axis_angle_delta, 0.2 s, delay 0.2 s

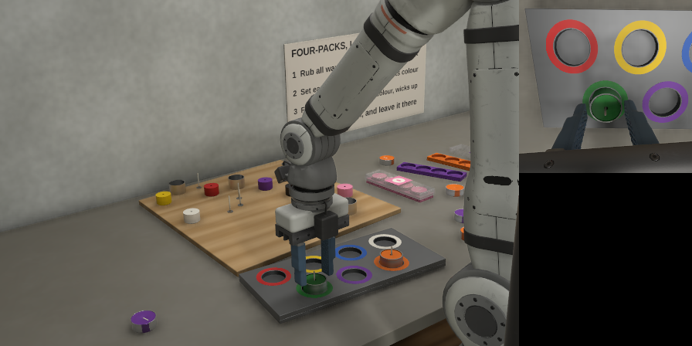R 360 63 47, 0 0 -100, 0 -100 0, 44. Base. Camera -315 558 529, 81 -48 -35, -53 -84 -6

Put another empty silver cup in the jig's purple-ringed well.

position: 0.2 -0.3 2.5; rotation: 0.29 -0.89 -0.35 0.1; gripper: 5.1
base: 0.0 0.0 0.0
